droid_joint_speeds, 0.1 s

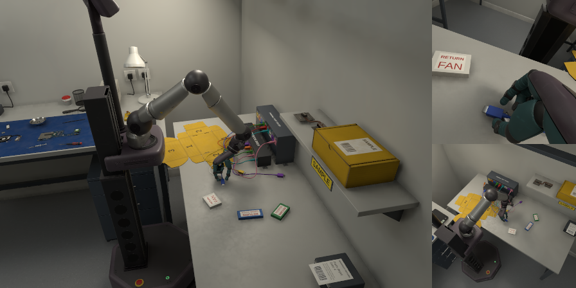R joints 21 54 16 93 150 -77 23, 411 -152 875, -3 -34 -94, -100 9 0, 13, tips 15 27 124, 15 67 125, 6 44 74, -10 40 66, -21 39 59. Torso joints 726. Base. Camera 205 -1341 1819, 13 84 -53, 98 -17 -4

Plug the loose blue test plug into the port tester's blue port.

[0.00, 0.00, 0.00, 0.00, 0.00, 0.00, 0.00, 0.86, 0.000, 0.000, 0.000, 0.000, 0.000, 0.000, 0.000, 0.000, 0.000, 0.000, 0.000, 0.000, 0.000, 0.000, 0.000, 0.000, 0.000, 0.000, 0.00]
